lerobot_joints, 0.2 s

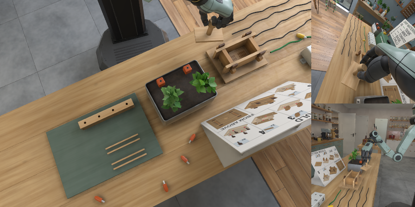R joints -24 16 119 31 -110 -38, 463 293 202, 0 -2 -100, 18 98 -2, 26, tips 20 40 149, 29 87 151, 4 83 151, -13 48 80. Torso joints 702. Camera 916 -11 904, -28 4 -96, 26 96 -4
{"j1.pos": -24.5, "j2.pos": 16.3, "j3.pos": 119.2, "j4.pos": 30.6, "j5.pos": -109.9, "j6.pos": -37.7, "grip.pos": 23, "thumb_x.pos": 19.8, "thumb_y.pos": 40.1, "thumb_z.pos": 149.0, "index_x.pos": 28.6, "index_y.pos": 87.1, "index_z.pos": 151.1, "middle_x.pos": 4.0, "middle_y.pos": 83.5, "middle_z.pos": 151.3, "ring_x.pos": -13.4, "ring_y.pos": 48.4, "ring_z.pos": 80.0, "t1.pos": 701.9}

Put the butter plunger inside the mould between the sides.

{"j1.pos": -27.0, "j2.pos": 23.4, "j3.pos": 108.6, "j4.pos": 33.4, "j5.pos": -108.3, "j6.pos": -42.8, "grip.pos": 10, "thumb_x.pos": 19.9, "thumb_y.pos": 48.2, "thumb_z.pos": 147.0, "index_x.pos": 28.2, "index_y.pos": 83.6, "index_z.pos": 150.6, "middle_x.pos": 4.6, "middle_y.pos": 79.8, "middle_z.pos": 150.2, "ring_x.pos": -13.4, "ring_y.pos": 48.3, "ring_z.pos": 80.7, "t1.pos": 702.0}
